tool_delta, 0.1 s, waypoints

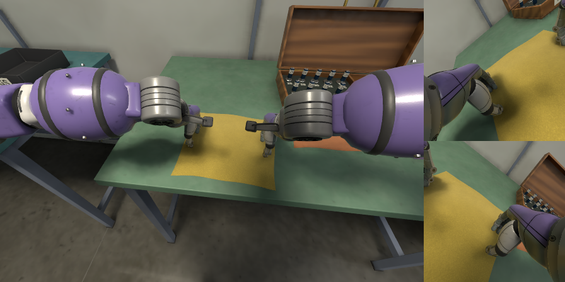R 151 374 314, 0 100 0, 16 0 99, 39, tips 14 19 124, 21 72 125, 4 72 125, -12 73 122. L -55 374 348, 0 100 0, -16 0 -99, 41, tips 14 -18 124, 21 -74 125, 4 -74 125, -12 -73 122. Base. Head 9 49. Camera 389, 0 75 66, 100 0 0

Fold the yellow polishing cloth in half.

R499500503500500500491t501504500i500495500m500495500r500495500 L500499504500499500492t501496500i500504500m500504500r500505500 B500500500 E500498
